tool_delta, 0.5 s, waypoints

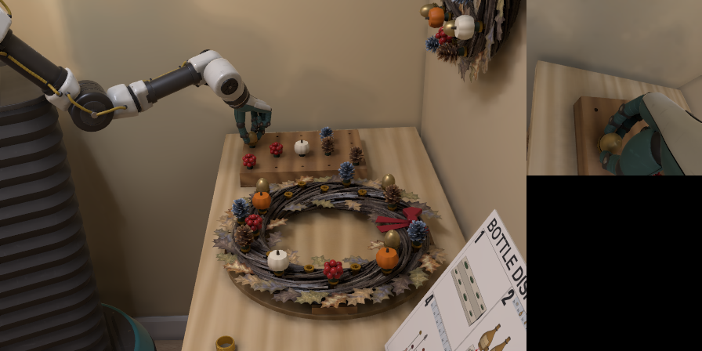R -72 690 1499, 0 100 0, 60 0 80, 19, tips 15 30 124, 24 64 125, 6 64 125, -10 40 62, -21 39 56. Base. Camera 721, -3 47 88, 100 6 0

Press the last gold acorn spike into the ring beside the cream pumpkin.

R486485403500500506485t503529488i498485495m500485494r500500496l500500496 B500500500
